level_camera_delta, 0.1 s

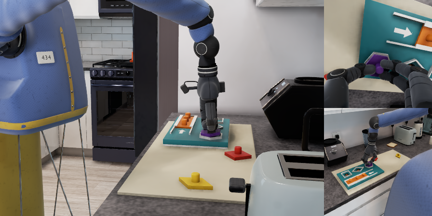R 155 317 1251, 8 99 10, 4 -10 99, 7, tips 0 -16 158, 15 14 159, -15 13 159. Camera 370, 0 19 98, 100 0 0

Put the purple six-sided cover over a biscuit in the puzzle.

R501505500501500507493t500504498i500494497m500497498
